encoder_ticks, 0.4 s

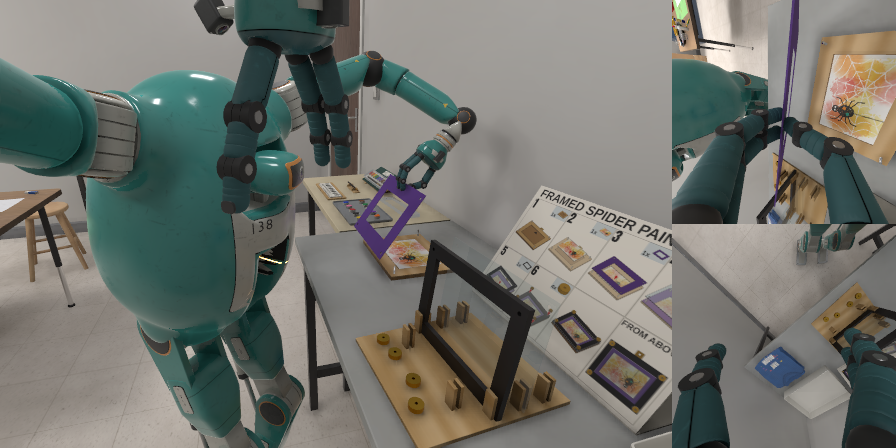R joints 96 81 -47 107 115 -116 -33, 370 -286 1196, 0 0 -100, 0 100 0, 126, tips 0 -75 146, 12 74 147, -12 74 147. L joints 106 95 -124 89 -42 95 36, 278 444 979, -52 -42 -74, 57 47 -67, 0, tips 0 6 145, 12 -7 147, -12 -8 146. Torso joints 483. Base. Camera 529 -545 1264, -39 84 -37, 91 42 -1
3137,2966,1512,3266,3361,733,1671,126,0,-75,146,12,74,147,-12,74,147,3252,3131,633,3059,1572,3126,2463,0,0,6,145,12,-7,147,-12,-8,146,483,0,0,2048

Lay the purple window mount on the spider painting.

3137,2967,1513,3266,3362,733,1671,126,0,-75,146,12,74,147,-12,74,147,3231,3130,647,3061,1566,3115,2462,0,0,-6,140,12,4,142,-12,1,143,483,0,0,2048
